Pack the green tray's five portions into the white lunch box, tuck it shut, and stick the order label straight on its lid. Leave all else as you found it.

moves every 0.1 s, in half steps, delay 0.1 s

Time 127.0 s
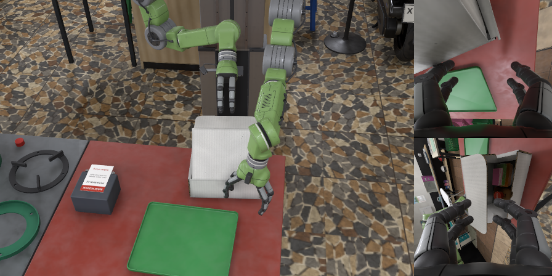C543 R504739546495562421504579562040t518472647i518527646m482527647r482472647e447725639 L517781484482598493586512451102t518558647i518441646m482442647r482558647e546709563

R496476441504500500500
R497488459
R500494481500500500500 Li500501500
hold
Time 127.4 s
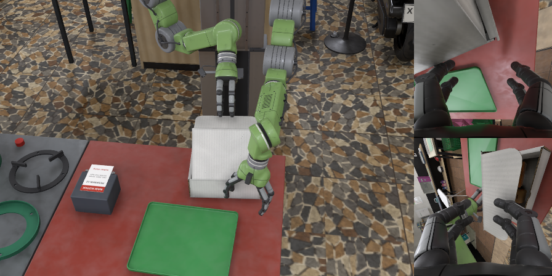C543 R503734534495564424505577564040t518472647i518528646m482528647r482472647e457725633 L517781484482598493586512451101t518558647i518441647m482442647r482558647e546709563

hold
hold
hold
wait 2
R500500504
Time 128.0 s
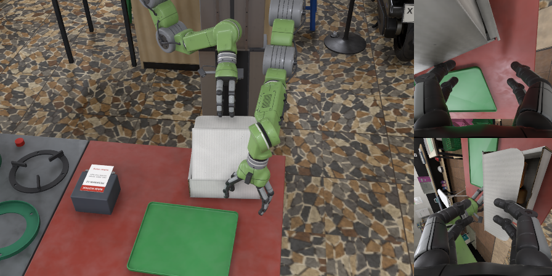C543 R503734534495564424505577564040t518472647i518528646m482528647r482472647e458725633 L517781484482598493586512451100t518558647i518442647m482442647r482558647e546709563

hold
hold
hold
R499516498
R498536497500498500500
